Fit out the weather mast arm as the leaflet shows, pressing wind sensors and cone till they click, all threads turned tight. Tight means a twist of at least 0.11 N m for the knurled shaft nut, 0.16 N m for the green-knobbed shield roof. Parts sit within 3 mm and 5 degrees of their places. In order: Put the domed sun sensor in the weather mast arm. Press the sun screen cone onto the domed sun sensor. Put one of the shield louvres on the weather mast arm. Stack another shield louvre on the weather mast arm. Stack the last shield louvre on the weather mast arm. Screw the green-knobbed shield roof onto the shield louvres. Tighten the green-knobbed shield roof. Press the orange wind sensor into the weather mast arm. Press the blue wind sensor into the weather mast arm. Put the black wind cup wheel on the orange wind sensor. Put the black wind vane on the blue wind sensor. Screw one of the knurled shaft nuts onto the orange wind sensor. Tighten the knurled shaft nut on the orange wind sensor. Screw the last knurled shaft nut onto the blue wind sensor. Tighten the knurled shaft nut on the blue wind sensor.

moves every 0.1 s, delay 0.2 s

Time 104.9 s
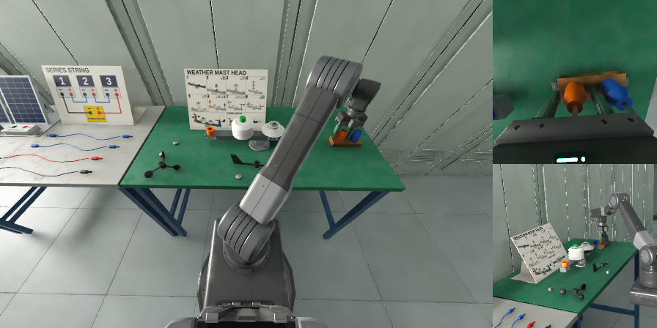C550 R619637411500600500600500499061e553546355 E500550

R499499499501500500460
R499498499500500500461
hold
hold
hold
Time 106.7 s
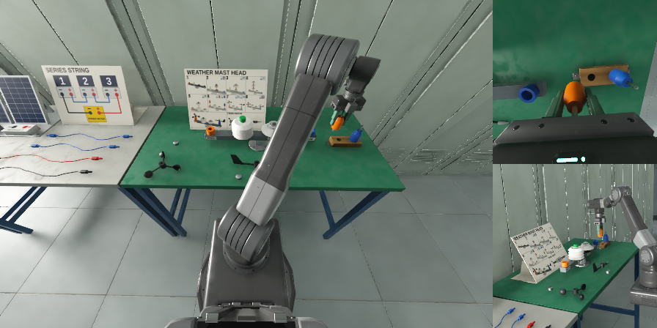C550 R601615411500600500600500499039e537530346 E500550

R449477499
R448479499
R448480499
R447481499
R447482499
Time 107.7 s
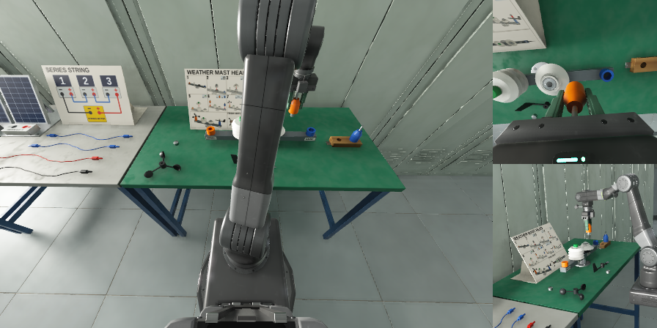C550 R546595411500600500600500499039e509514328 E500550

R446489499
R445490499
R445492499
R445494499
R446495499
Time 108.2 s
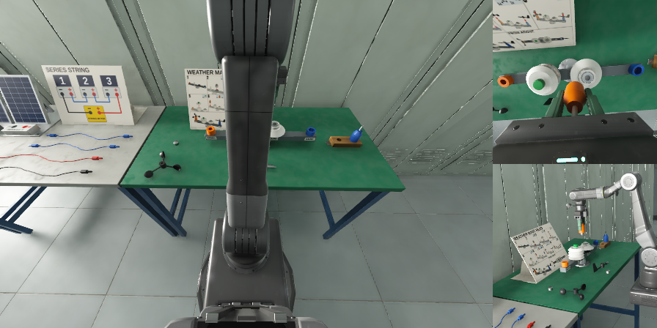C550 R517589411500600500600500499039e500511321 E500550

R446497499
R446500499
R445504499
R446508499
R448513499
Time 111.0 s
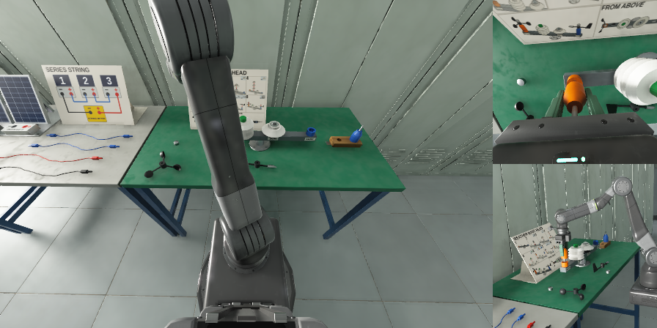C550 R458614411500600500600500499039e481517330 E500550

R501508499
R501508499
R501508499
R501508499
R501507499
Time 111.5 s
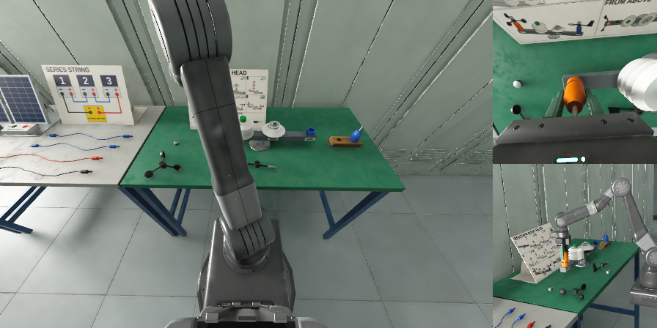C550 R458619411500600500600500499039e480518332 E500550

R501509499
R501510499
hold
R501506499
R501503499
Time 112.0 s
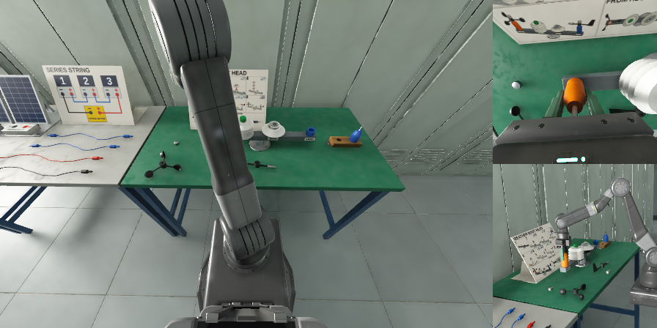C550 R458620412500600500600500499039e480518333 E500550

R501499499
R501496499
hold
hold
R501499499500500500500
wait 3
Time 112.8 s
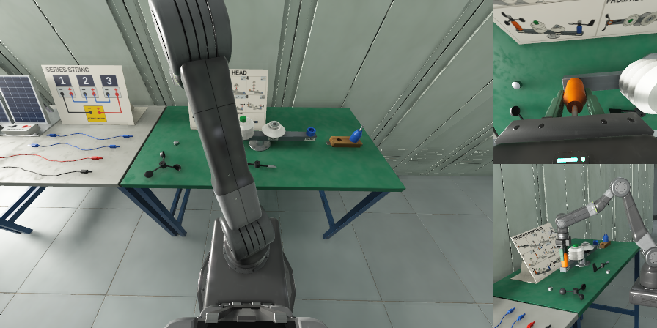C550 R458620411500600500600500499039e480517332 E500550

R501499499500500500521
hold
hold
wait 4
R500494499
R500486498
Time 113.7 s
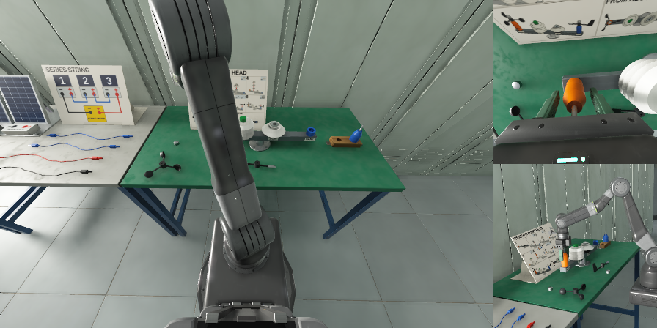C550 R459620411500600500600500499060e480518332 E500550

R501476498
R501468499
R501462499
R501460499
R507466499
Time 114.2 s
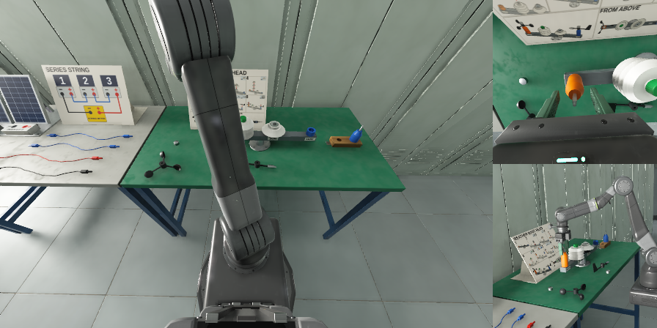C550 R459604411500600500600500499060e483515327 E500550

R515473499500501499500
R529482499500503499500
R543488499500504500500
R553493499501504500500
R556497498501503499500
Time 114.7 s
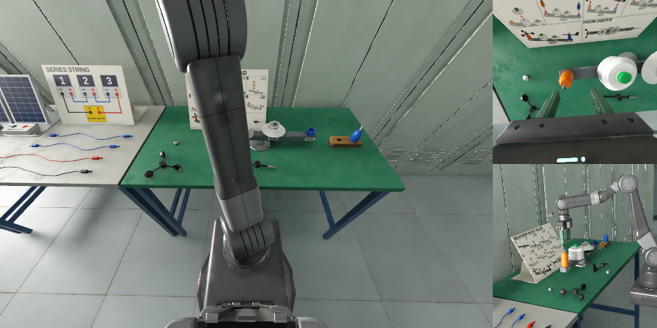C550 R473593411500600501600500495060e488513323 E500550

R557499498501503499500
R557502499501504499500
R557503499501504499500
R557504498501504499500
R557504498501504499500
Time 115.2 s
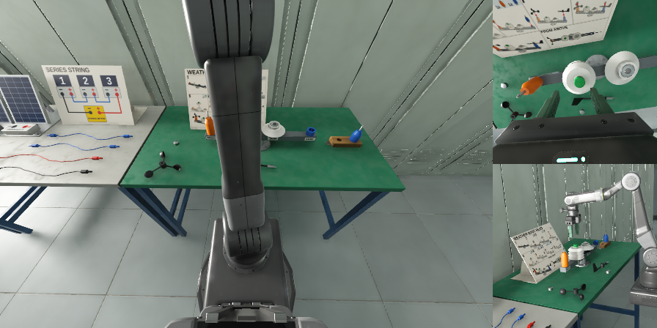C550 R500594411501600502599499489060e497511320 E500550

R557505499501504499500
R556506499501504499500
R556506499501504499500
R556506499501504499500
R556507499501504499500
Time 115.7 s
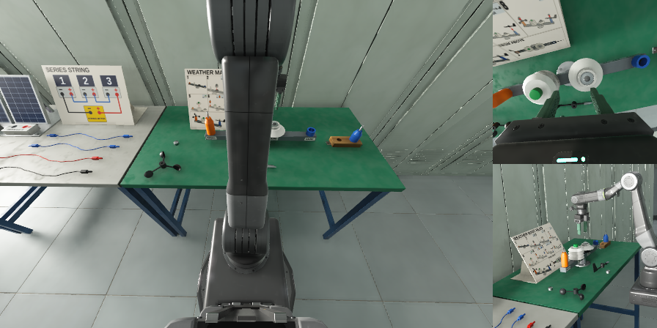C550 R530597411501600504598499481060e504512323 E500550

R556507499501504499500
R556507499501504499500
R556508499501504500500
R555508499501504500500
R555508498501504499500
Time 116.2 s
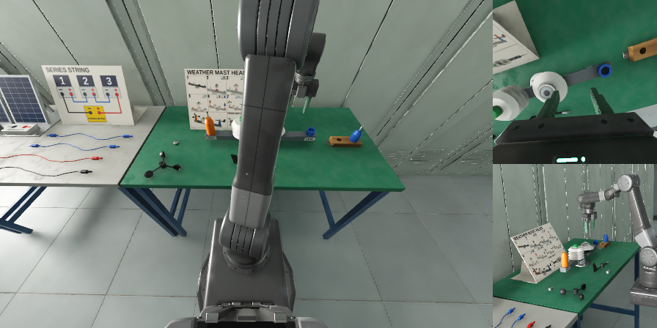C550 R560601410502600505597500474060e515516330 E500550

R555508498501504499500
R555508499502504499500
R555509499502504499500
R555509498501504499500
R555509498501504499500
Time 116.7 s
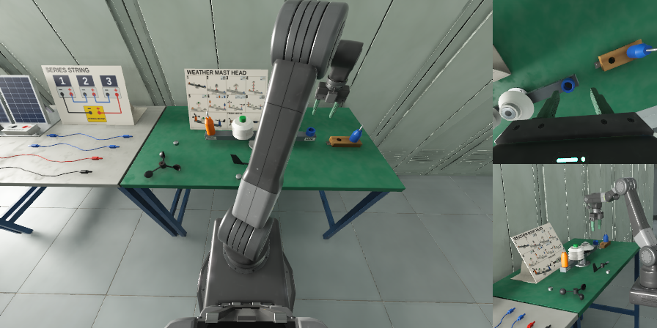C550 R593606410503600507594500467060e530523339 E500550

R555508498501504499500
R555508498501504499500
R553509499501504499500
R550509499501503499500
R542507499501503499500
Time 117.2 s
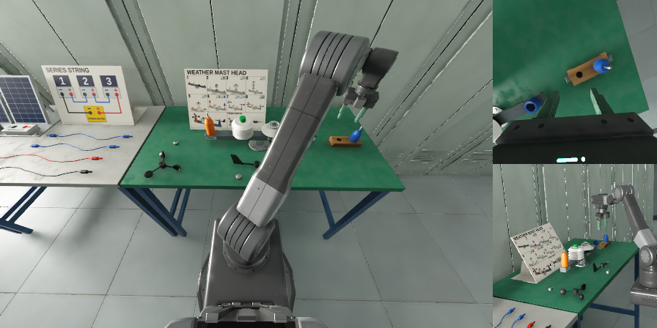C550 R623611410504600508592500460060e547535346 E500550

R534505499
R523503499501502500500
R514502499
R506500499
hold
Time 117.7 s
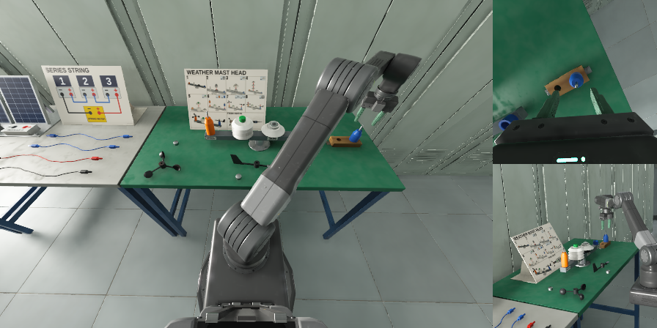C550 R636614410504600509590501457060e559546350 E500550

hold
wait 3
R497499499
hold
hold
hold
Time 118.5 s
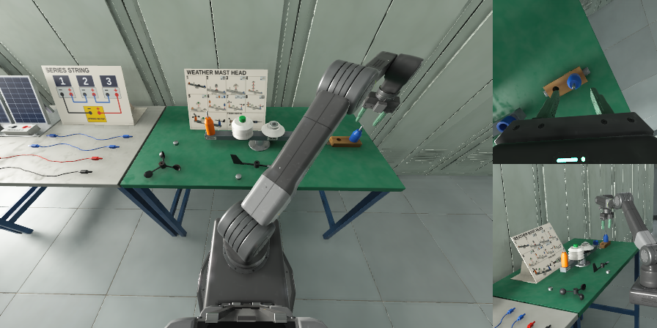C550 R636614410504599509590500457060e559546350 E500550

R500502500
R500507501
R500516503
R500523504
R500530502
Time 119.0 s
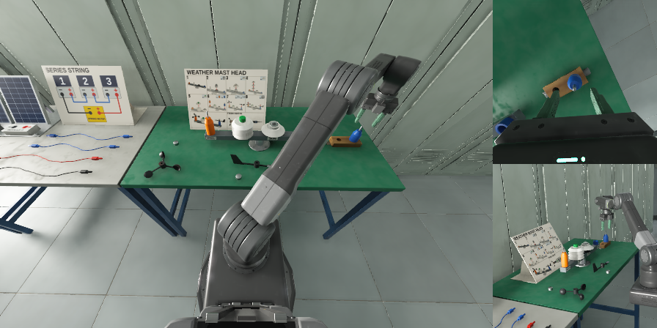C550 R637619411504599509590500457060e559548351 E500550

R500534500
R499530499
R499523499
R499515499
R499509499
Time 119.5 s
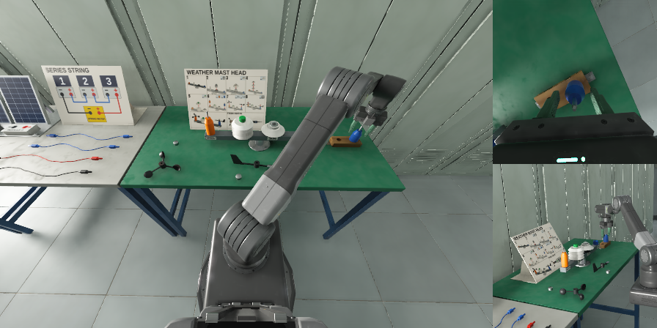C550 R637635411504600509590500457060e561552354 E500550

R499504499
hold
hold
hold
R499498499500500499460
R499498499500500500460
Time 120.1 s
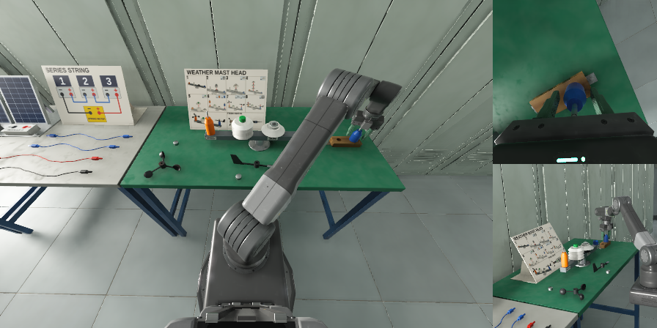C550 R637637411504599509590500457060e562552354 E500550

R499498500501500500460
hold
R499499499500500500460
hold
hold
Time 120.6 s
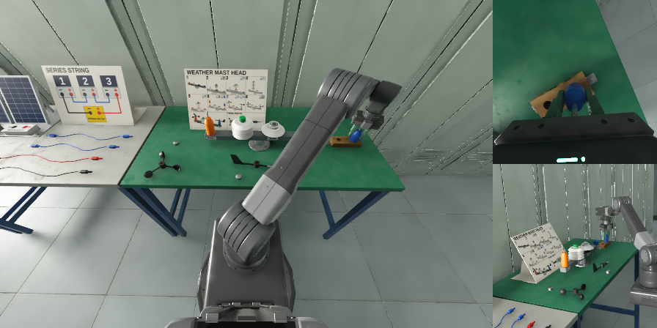C550 R637636411504599510590500457039e562552354 E500550

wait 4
R499494499
R499488499
R498479499
R495474499
R484474499
R471476499
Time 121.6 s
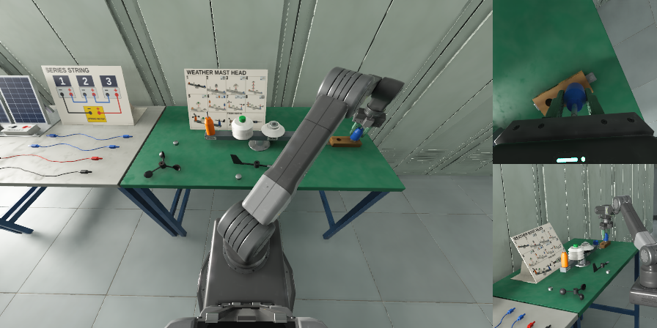C550 R636629411504599510590500457039e560550353 E500550

R459477498
R452477498
R448477498
R447479498
R447481497
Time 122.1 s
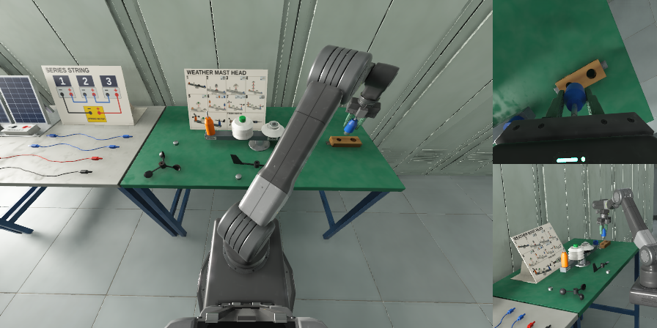C550 R618619411505599510590500457039e545534346 E500550

R447483498
R449485498
R452488498
R459492498
R467496498
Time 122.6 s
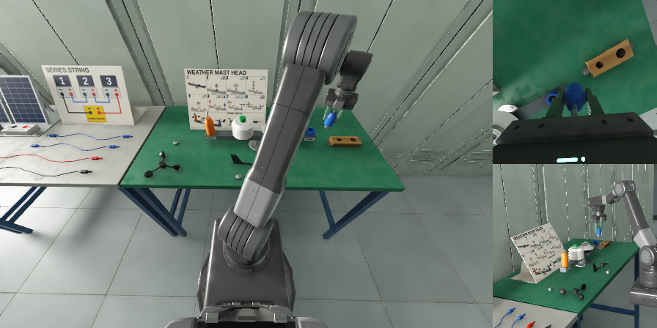C550 R588610410505599510590500457039e528522338 E500550

R479501499
R489504499
R495503499
hold
hold
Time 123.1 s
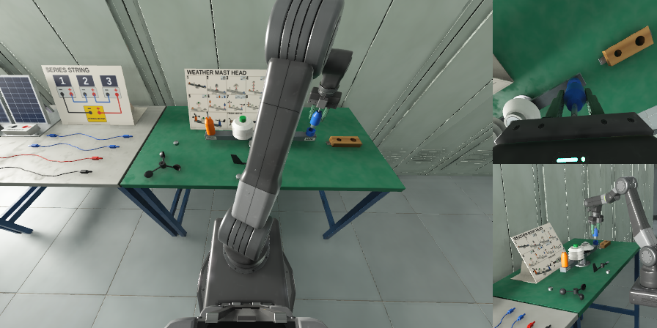C550 R579610410504599509590500457039e523519336 E500550

hold
R499503499
R499507498
R499508498
R499508499
R499508499
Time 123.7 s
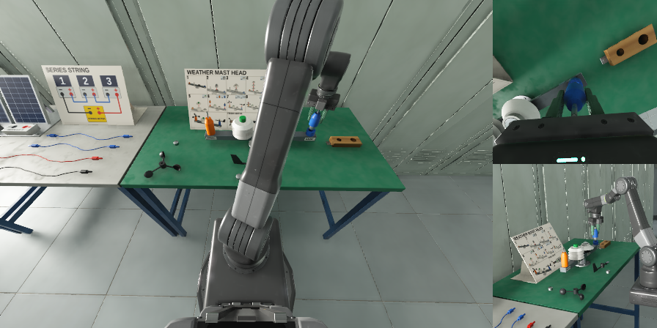C550 R578613410504599510590500457039e524520336 E500550

R499508499
R499507499
R499508499
R499508499
R499507499
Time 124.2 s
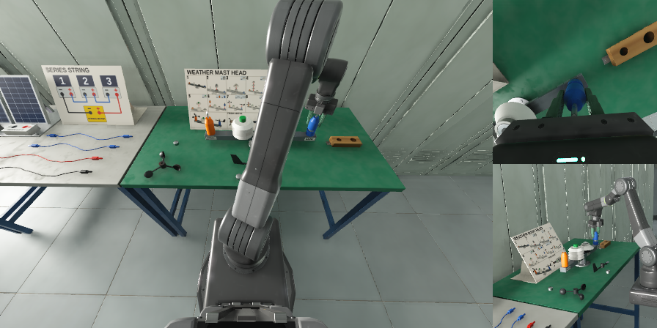C550 R578617410504599509590500457039e524521338 E500550

R499507499
R499509499
R499510499
R499509499
R499506499
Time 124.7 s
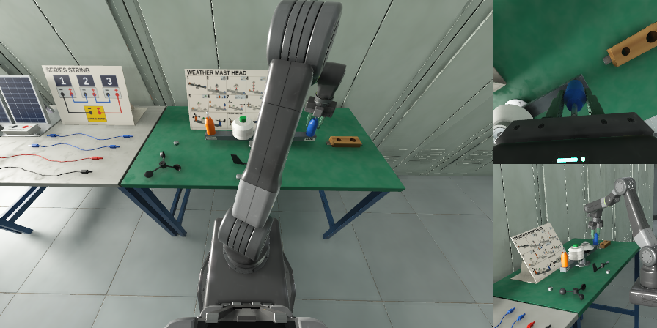C550 R578619410504599510590500457039e525521339 E500550

R499503499
R499499499
R499496499
R499495499
hold
hold
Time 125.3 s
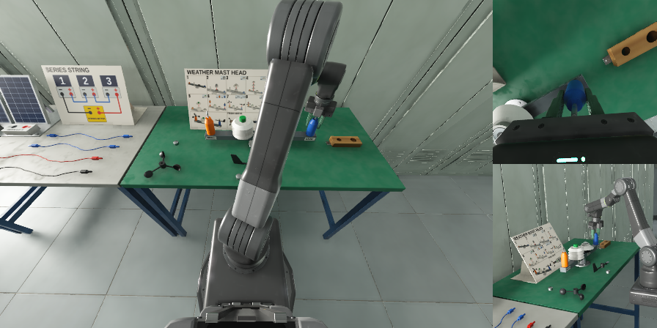C550 R578619410504599510590500457039e524521338 E500550

R499498499500500500500
hold
hold
hold
R499499499
hold
hold
hold
R499499499500500500519
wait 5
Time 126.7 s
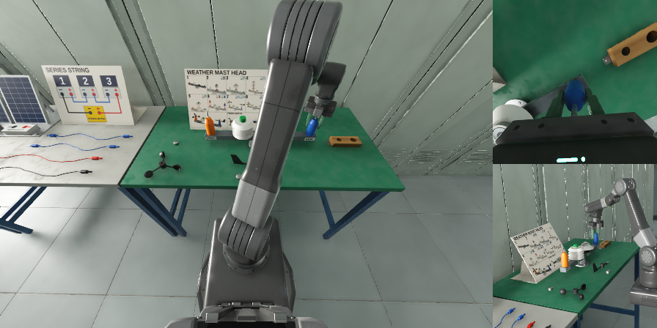C550 R578619410504599510590500457058e524521338 E500550

R499498499
R499491499
R499483498
R499473498
R500465499
R500461499
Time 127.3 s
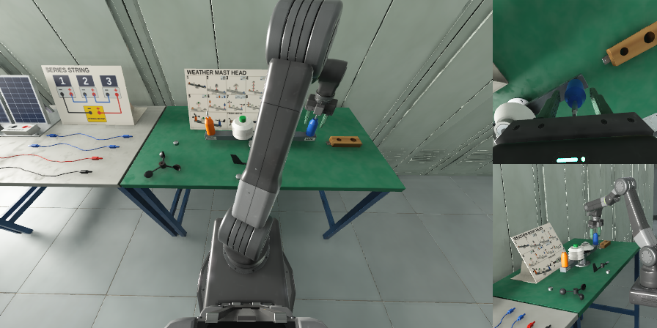C550 R578613410504599510590500457058e523519336 E500550

R497462499
R490469497
R480477495499499500500
R466487491499498500500
R454494488499497500500
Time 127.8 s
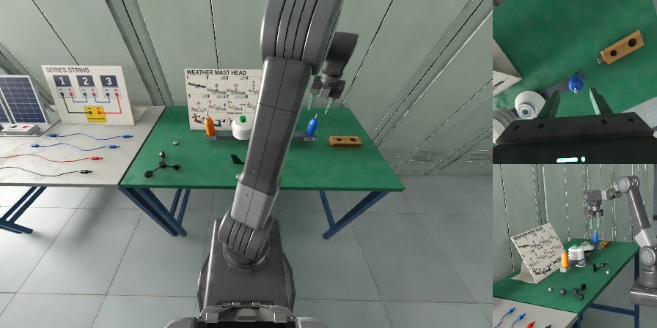C550 R576596409504599510590500457058e519516330 E500550

R447499486499497500500
R444503486499497501500
R444505486499497501500
R445507486499497501500
R445508487499497500500
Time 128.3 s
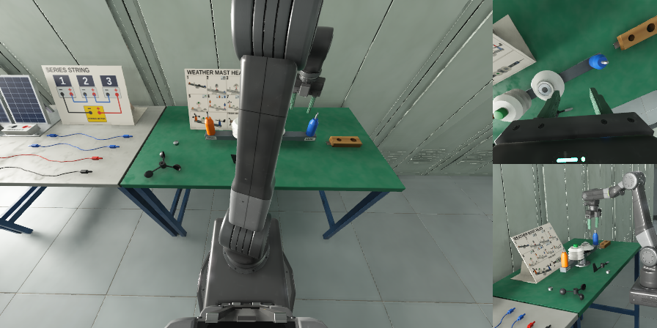C550 R547596402504600508593500462058e508511317 E500550

R445509487499497500500
R445510487499497501500
R446511486499497501500
R446511486499497501500
R446511487499497501500
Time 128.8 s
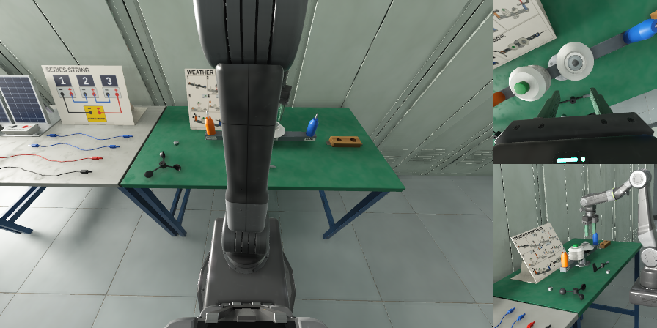C550 R521600396503600506594499467058e501508307 E500550

R446513487499498501500
R446513487499498501500
R446513487499497501500
R446513488499497501500
R446514487499497501500
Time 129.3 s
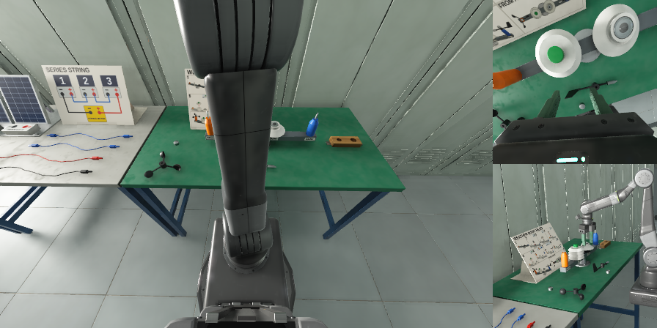C550 R493607389503600505596499471058e497508304 E500550

R446514487499497501500
R447515488499497502500
R447516488499497502500
R447516488499497501500
R446516487499497501500
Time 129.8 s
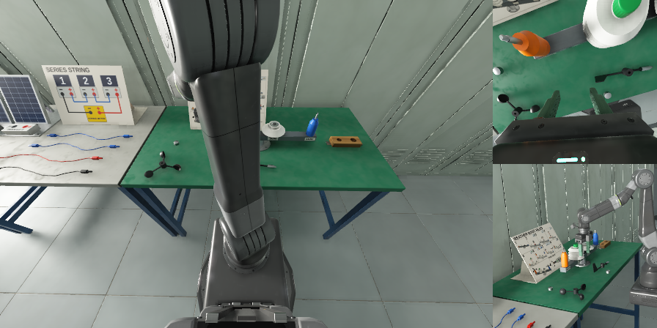C550 R464615383502600503597499477058e490509307 E500550

R446516488499497501500
R447516488499497501500
R447517488499497501500
R448518488499498502500
R450518489499498502500
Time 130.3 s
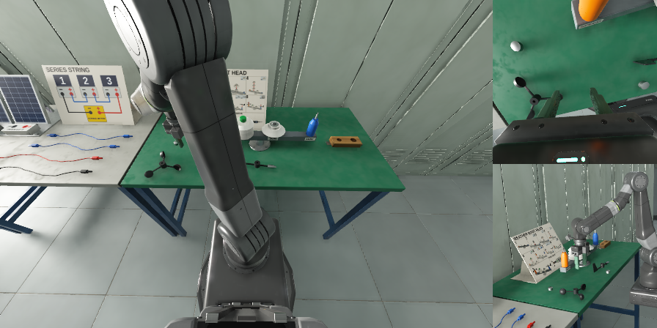C550 R436623376502600502598499482058e476512313 E500550

R454518490499497501500
R462516492
R472514494499498501500
R483510496
R491507498
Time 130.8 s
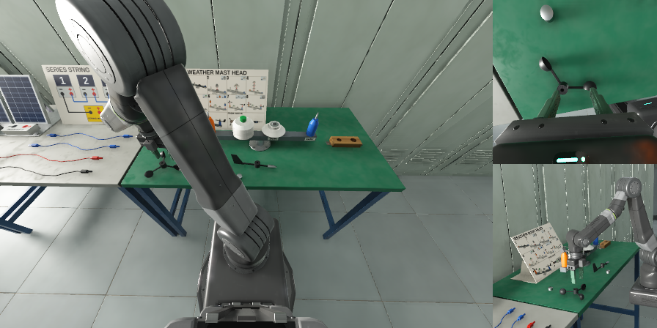C550 R412633370501600501599499486058e462518317 E500550

R497503499
hold
hold
hold
hold
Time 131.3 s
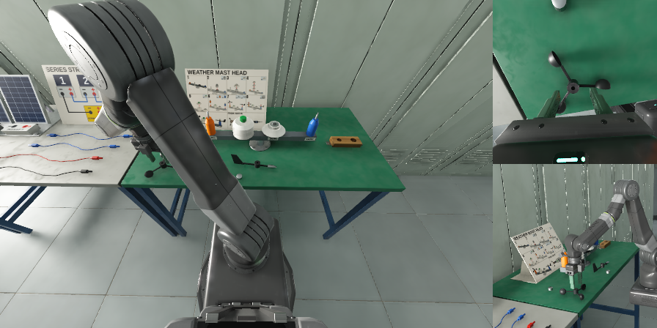C550 R409635369500600500599500487058e459519318 E500550

R501500500
R502500500
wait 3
R500502501
R499505503
R498510503
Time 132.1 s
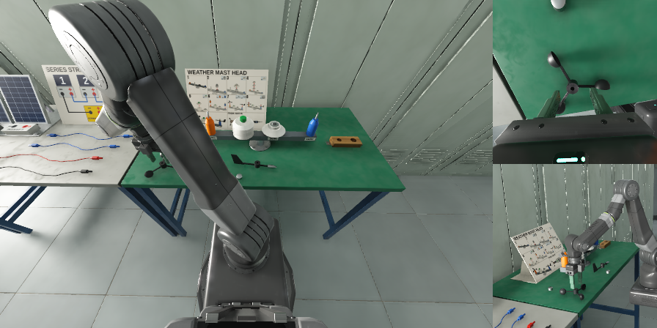C550 R409636369500600500599500487058e459519318 E500550

R499513502
R500512500
R501507500
R501503500
hold
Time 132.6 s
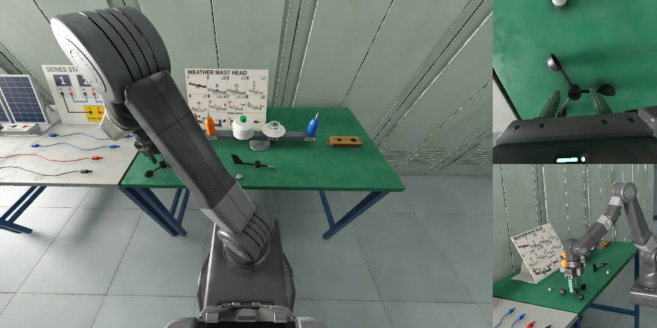C550 R408641371500600500599500487058e456522320 E500550

hold
hold
R500499499500500500460
R500500499500500500460
R501500499500500500460
R501499500500500500460
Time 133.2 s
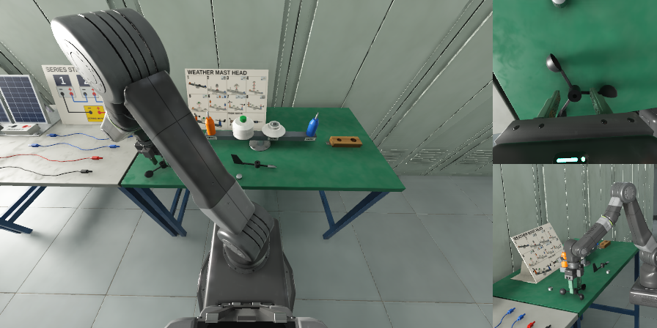C550 R408642371500600500599500487054e456522320 E500550

R501499500500500500468
hold
hold
hold
hold
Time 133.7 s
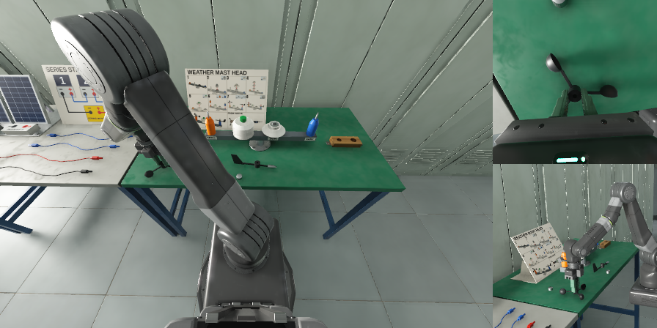C550 R408642371500600500599500487023e456522320 E500550

hold
R501494499
R501488500
R503479502500499501500
R507471505500498500500
R514463509500497500500
R520458513500497500500
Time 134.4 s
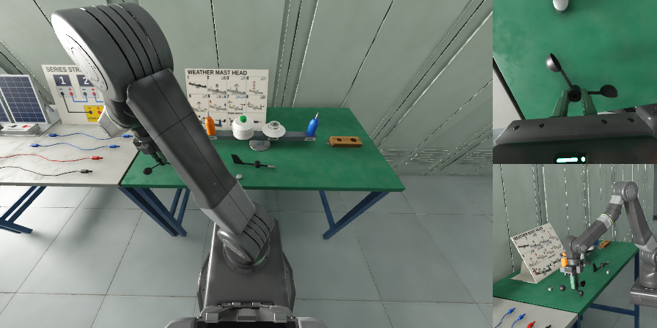C550 R409634372500600500599500489023e460519318 E500550

R524456516500497500500
R526457518500496500500
R527458520500496500500
R528459521500496500500
R530461522500496499500
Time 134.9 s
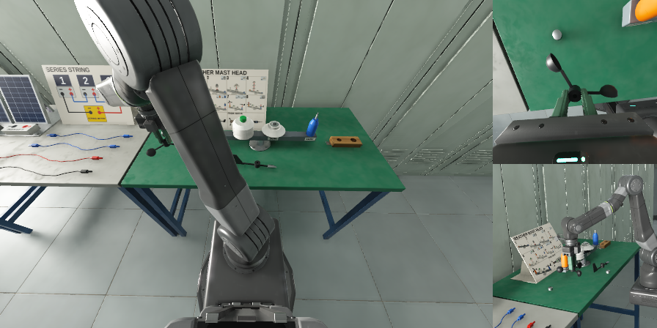C550 R423609382499600500600501496023e473513315 E500550

R531463523500497499500
R533466524500497500500
R534469526500496500500
R536473528501496500500
R537478529501496499500
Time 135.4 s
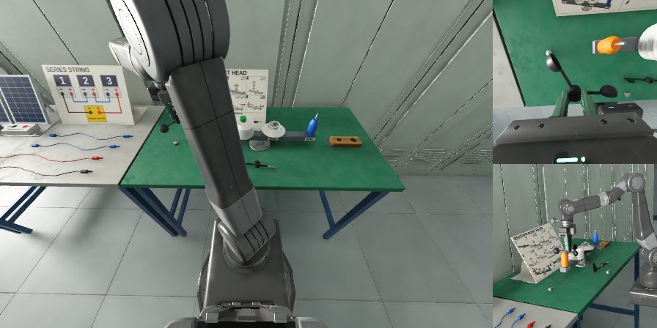C550 R438593393499600500600501502023e482512315 E500550

R537488529500497499500
R534498528500497500500
R527508523500497500500
R519512516
R512512509
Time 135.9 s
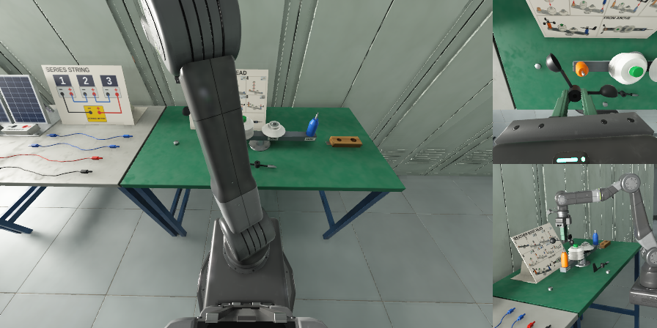C550 R455588408500600500600500508023e484513322 E500550

R507508504501499500500
R503503501
hold
hold
hold
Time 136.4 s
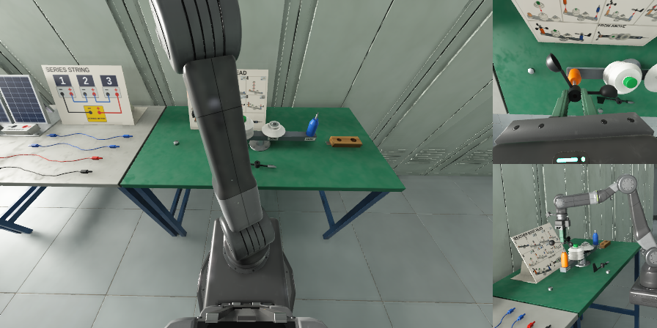C550 R459592411500600500600500510023e484514324 E500550

hold
R500499498
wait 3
R500504499
R500509499
R501513499
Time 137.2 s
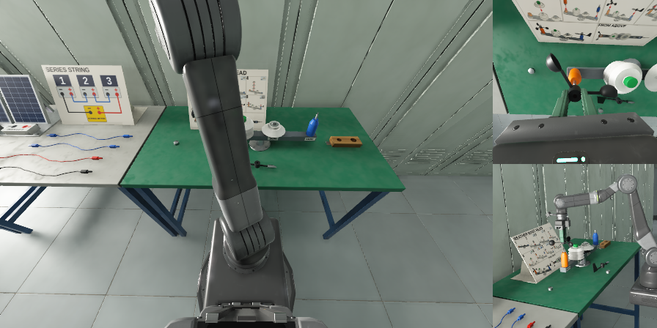C550 R458593411500600500600500510023e484514324 E500550

R501513499
R501512499
R501511499
R501513499
R500514499
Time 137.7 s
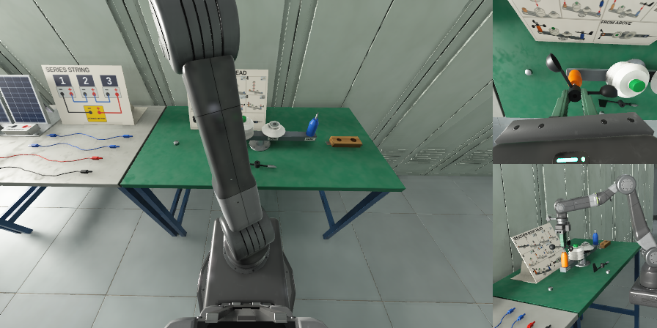C550 R459600411500600500600500510023e484514326 E500550

R500513499
R501509499
R501504499
hold
hold
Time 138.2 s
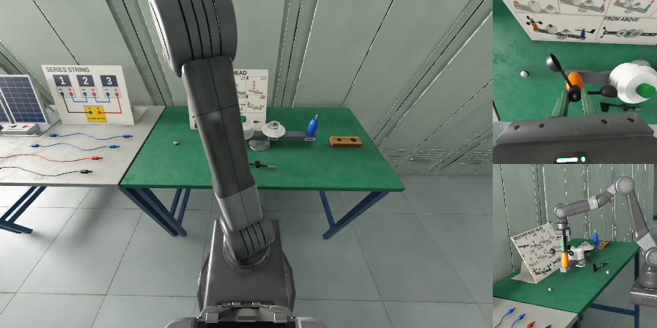C550 R458605411500600500600500510023e483515327 E500550

R500500499500500500527
hold
hold
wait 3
R501499499
hold
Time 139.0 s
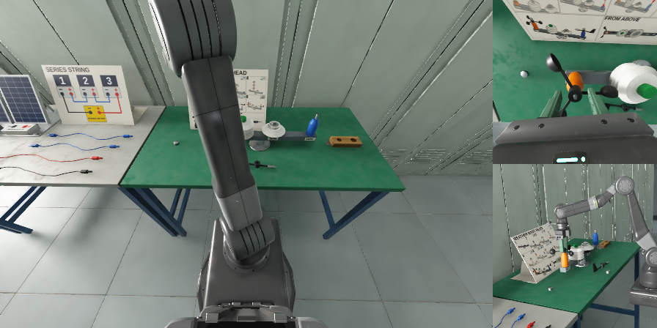C550 R458606411500600500600500510050e483515327 E500550

R501497499
R501492499
R501485498500499500500
R501479496500498500500
R504478488500494500500
R509481478500488500500
R518490470500482500500
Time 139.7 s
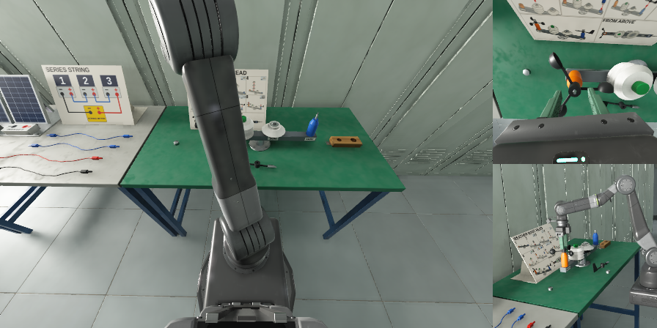C550 R459598409500600500599500514050e484514324 E500550

R528502466500478500500
R535514467500476500500
R538522469500475500500
R539527473500475500500
R539529476500475500500
